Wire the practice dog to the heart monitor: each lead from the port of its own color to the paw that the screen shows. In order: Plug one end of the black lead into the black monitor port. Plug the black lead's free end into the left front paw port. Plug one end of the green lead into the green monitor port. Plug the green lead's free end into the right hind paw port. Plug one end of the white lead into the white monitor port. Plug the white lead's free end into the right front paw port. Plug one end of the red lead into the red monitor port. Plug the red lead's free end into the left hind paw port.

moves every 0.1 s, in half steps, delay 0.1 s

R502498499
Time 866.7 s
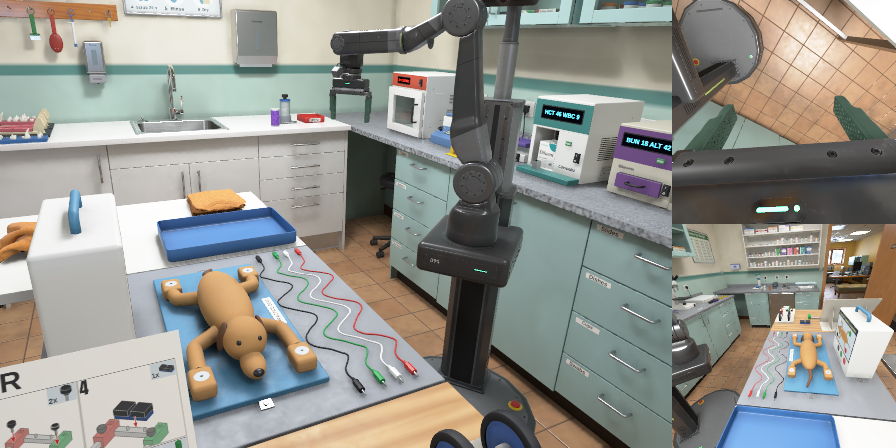C520 R510560647500600500411500545110e582483591

B505501500
B517503500
B533505500
B545507499
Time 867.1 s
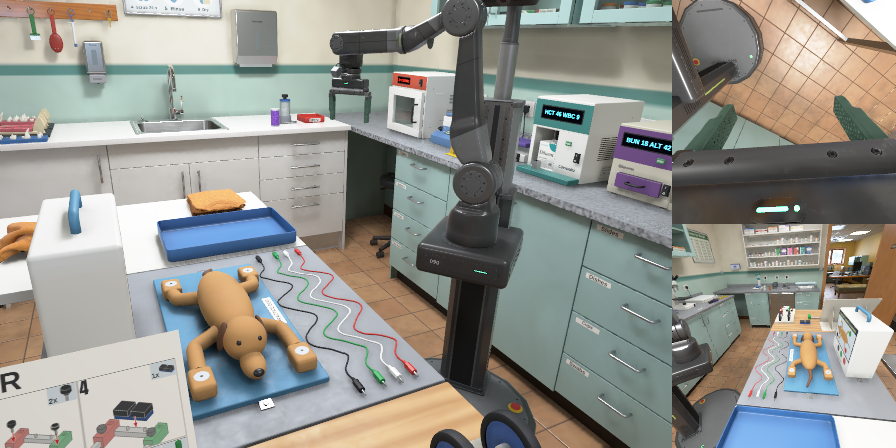C520 R509560644500600499411500545110e581483588

R499500490 B551508499
B548507500
B539506500
B524504500
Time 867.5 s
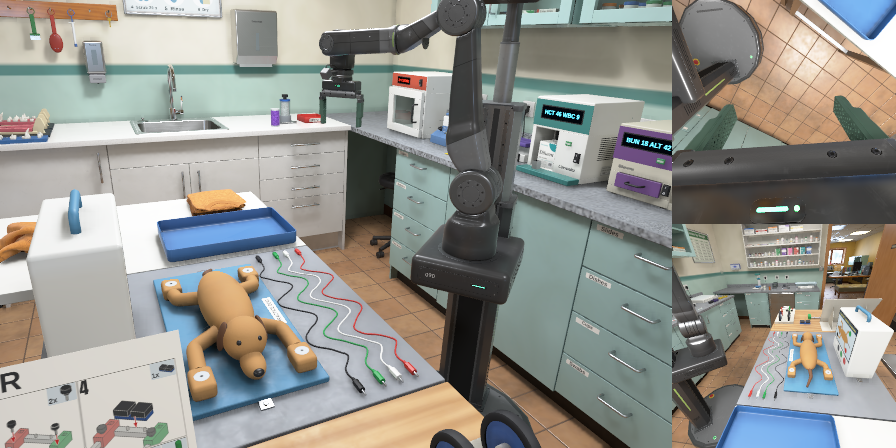C520 R501560620500600500411500545110e573483565

hold
R505498506
hold
hold
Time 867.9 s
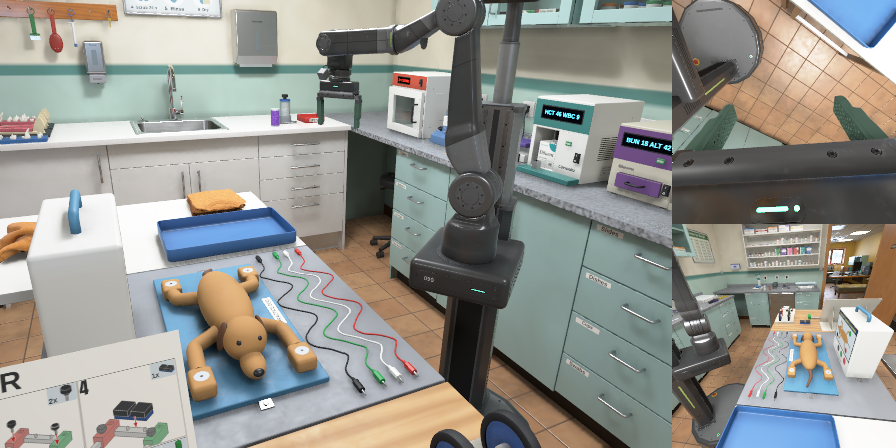C520 R501560619500600500411500545110e572483563

hold
hold
hold
R493504477497508503460
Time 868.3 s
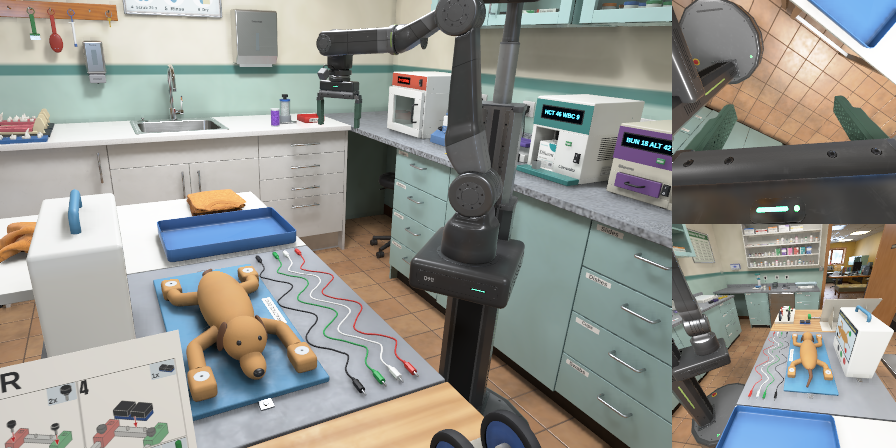C520 R501560619500600500411500545110e573483563

R483508454494516502460
R476514431493524504460
R468520416491528508500
R466524410490530509460
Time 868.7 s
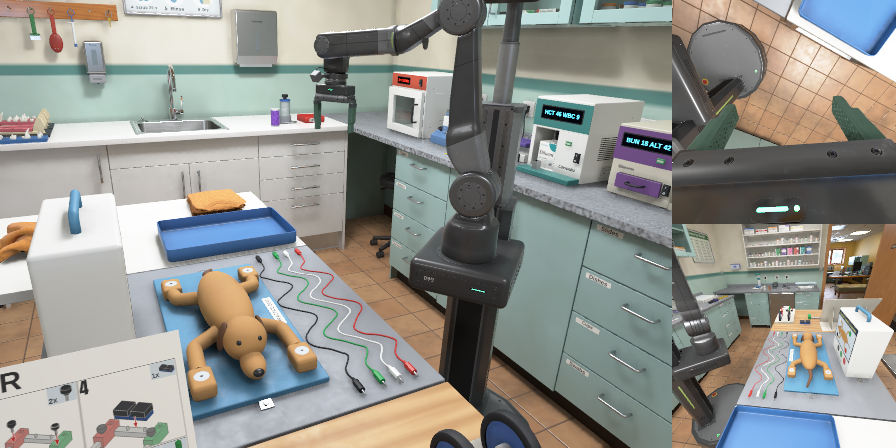C520 R497563608497600496418500557095e573482561

R463528410488532511460
R463532410488534511460
R465536409491534511460
R466538410491532511470
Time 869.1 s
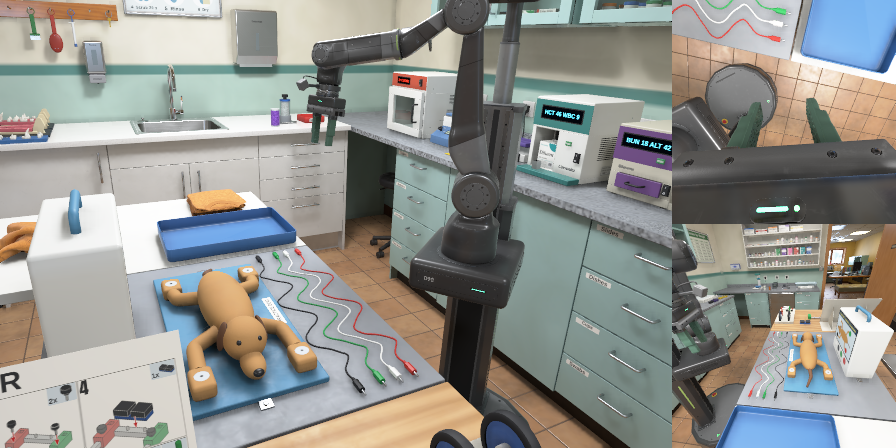C520 R488569589488599490434500576038e575482557

R464540411492532512500
R463544416492532512500
R464548417492530512500
R468548422495528512500
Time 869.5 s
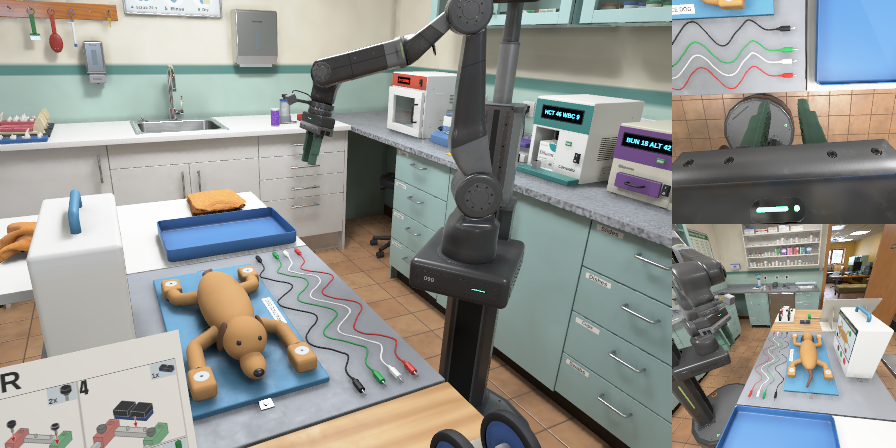C520 R480579570477597488455500589022e575482554

R470544427495526512500
R478534445495520510500
R485524465498514507500
R493512483
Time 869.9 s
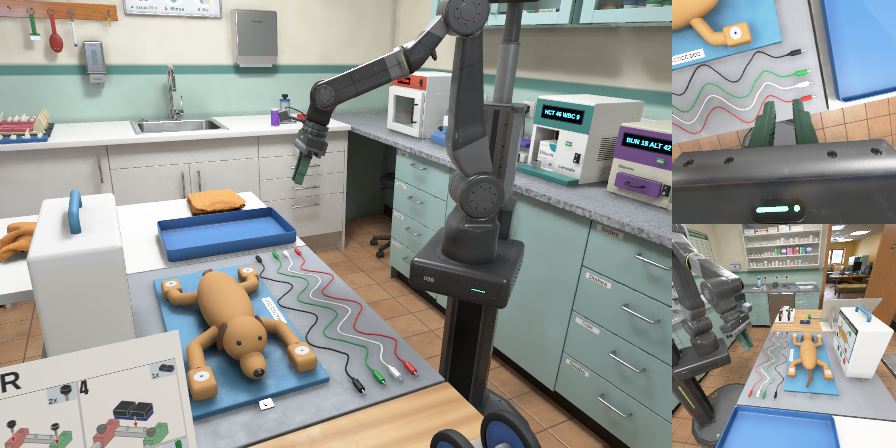C520 R474588556468594490471500596019e571482551

hold
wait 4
R503498500
hold
R504498499
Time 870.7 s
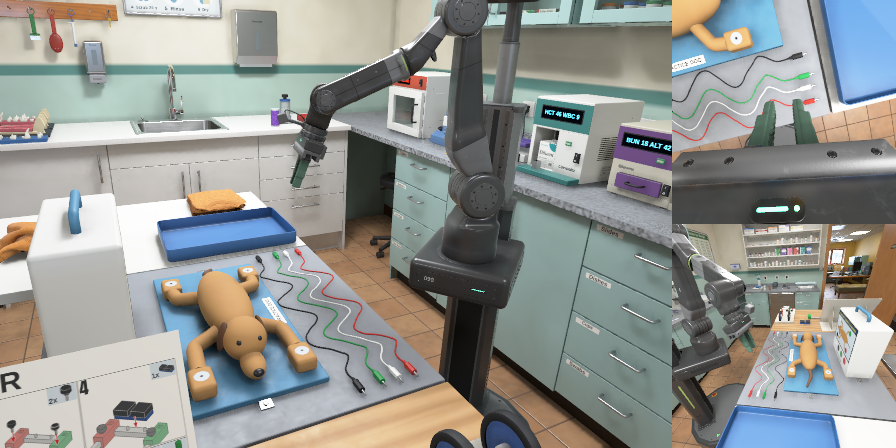C520 R473589555467594491472500596019e570483551

hold
hold
R494504500499510501500
R489508499500520503500
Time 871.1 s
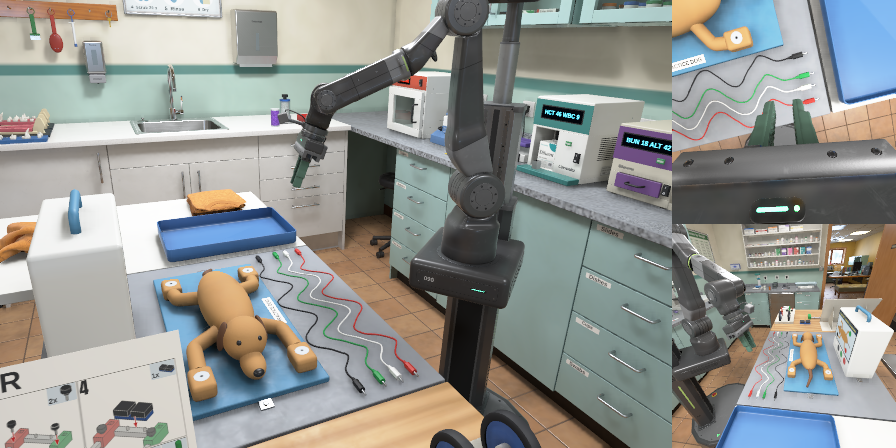C520 R473589555466594491475500597019e569483551

R483514499500526503500
R479518500498532504500
R477522501500536506500
R477524501500538506500
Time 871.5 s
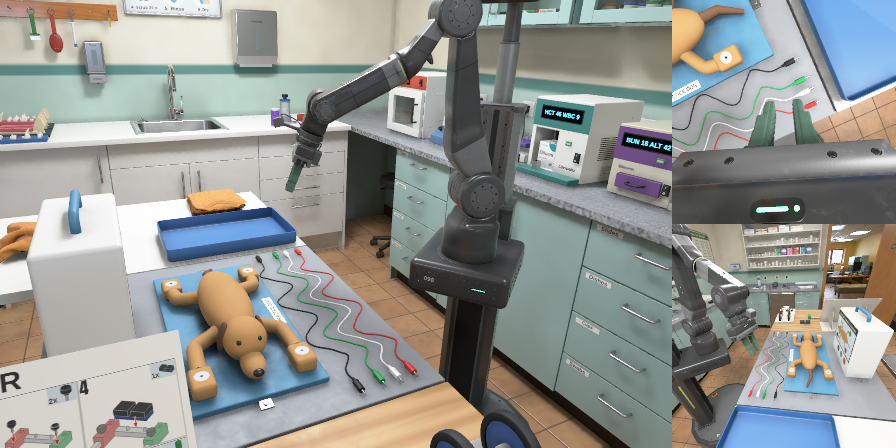C520 R469592555463593498495500600019e566484550

R476526500501538504500
R476528500501536504500
R476532500501536507500
R479534503501538507500
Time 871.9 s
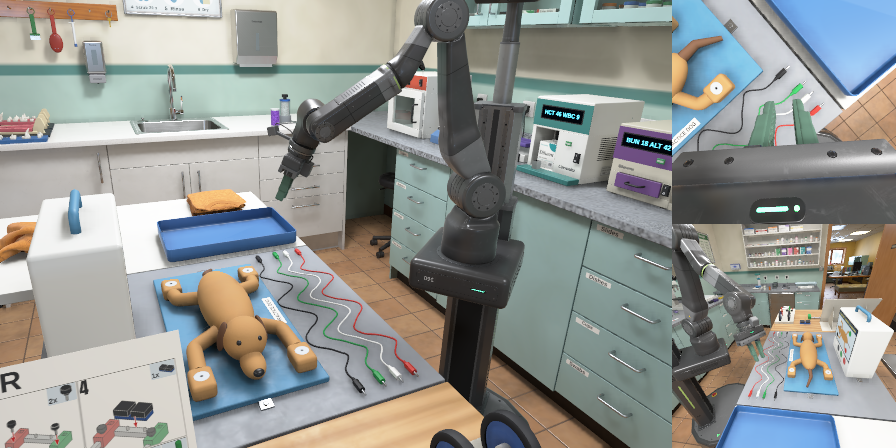C520 R462599556461591511526500597019e556487546

R480536502501538504500
R479538500501536504500
R477540501502536506500
R479542503502538506500
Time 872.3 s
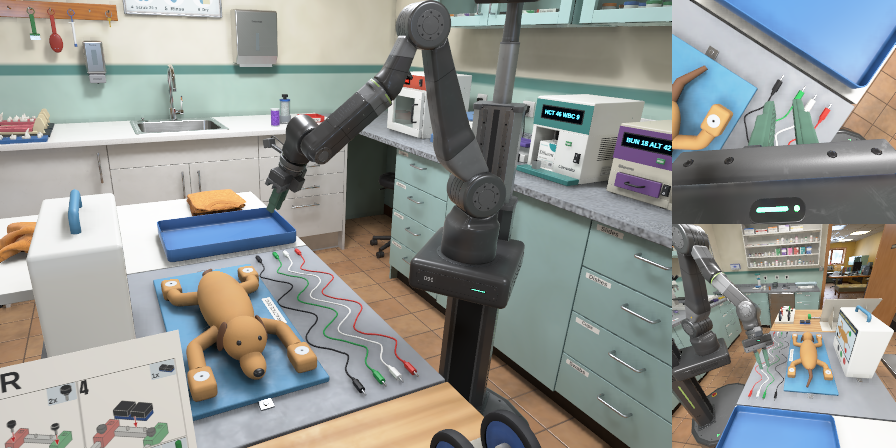C520 R458607556462590521549500587019e548490544

R480546502504538504500
R480548502504538504500
R480550502502538506500
R480552502501536504500
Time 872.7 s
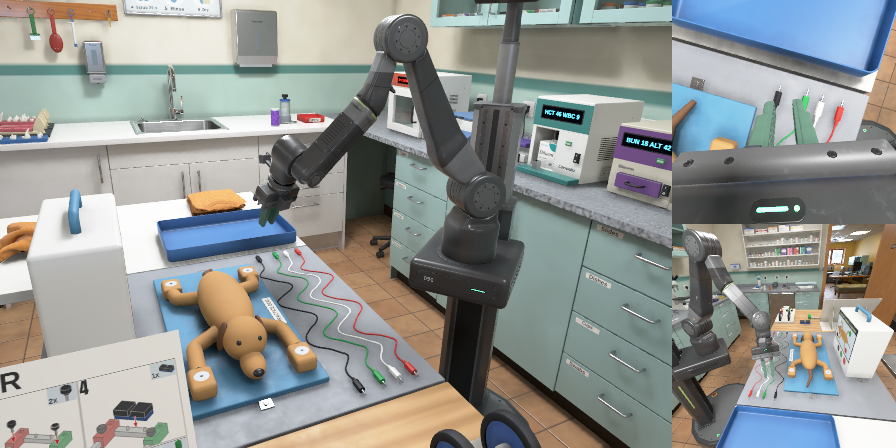C520 R453618557468588534571500570019e535497540

R483552502503534503500
R484550503504532502500
R489540502503526503500
R492526499503518503500
